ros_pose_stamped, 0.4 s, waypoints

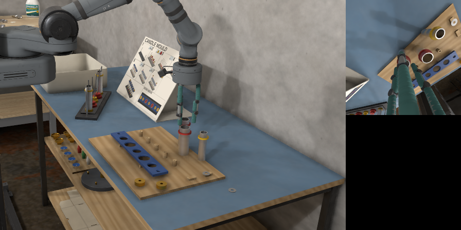R 568 -201 112, 1 -1 -100, -3 -100 1, 49. Base. Camera -215 -1425 693, 48 80 -37, 87 -50 5
pose: {position: {x: 0.5680, y: -0.2009, z: 0.1124}, orientation: {x: 1.000, y: -0.016, z: 0.003, w: 0.003}}
gripper: {position: 0.0494}
base: {forward: 0.0000, left: 0.0000, turn_left: 0.000}

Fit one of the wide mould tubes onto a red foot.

pose: {position: {x: 0.5680, y: -0.2009, z: 0.1124}, orientation: {x: 1.000, y: -0.020, z: 0.003, w: 0.003}}
gripper: {position: 0.0294}
base: {forward: 0.0000, left: -0.0001, turn_left: 0.000}
